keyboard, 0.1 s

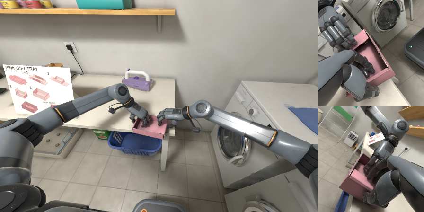R 30 485 355, -32 94 9, -91 -33 25, 31, tips 16 23 123, 26 70 125, 6 71 125, -15 71 121. L -116 515 387, -13 99 2, -97 -13 19, 31, tips 16 -23 123, 26 -71 125, 6 -71 124, -15 -71 121. Base. Camera 536, 0 69 72, 100 0 0

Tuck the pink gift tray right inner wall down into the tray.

R> d1 f3 k1 l3 x1 L> z5
